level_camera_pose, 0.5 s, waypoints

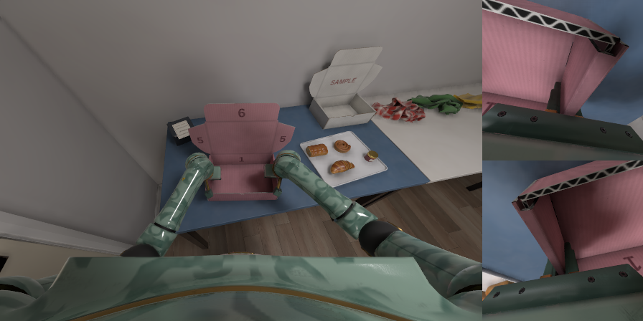R 145 622 355, -2 94 34, -100 -1 -1, 9. L -135 634 350, -1 94 33, -100 0 -3, 9. Base. Head 0 55. Camera 653, 0 82 57, 100 0 0
R536655339498594534400499499009 L466659338499594533400500497009 B500500500 E500500

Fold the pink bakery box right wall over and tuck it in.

R536659339500594534400500500024 L467660338500594534400501497000 B500500499 E499500
